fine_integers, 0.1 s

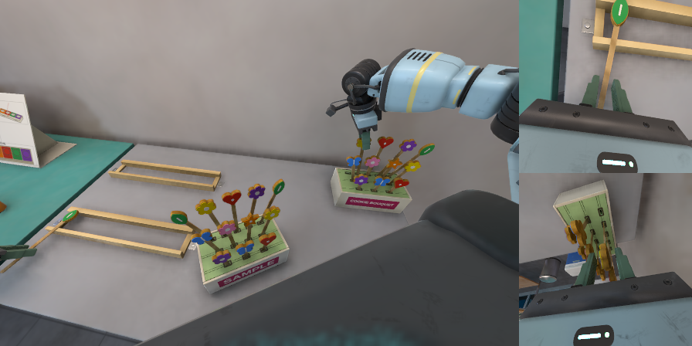R 455 -536 224, -17 -35 -92, 87 -49 2, 34. L 566 512 37, 41 -31 -86, -62 -78 -1, 24. Base. Head -21 43. Camera 98 -30 574, 68 -26 -69, -36 -93 0
45485,-53550,22400,24902,14521,-4813,3367,56630,51221,3724,27203,-9508,7525,2357,0,0,0,-3706,7587

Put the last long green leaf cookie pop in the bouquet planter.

45498,-53532,22414,24903,14528,-4817,3367,56613,51223,3740,27201,-9509,7531,908,1,0,0,-3704,7587
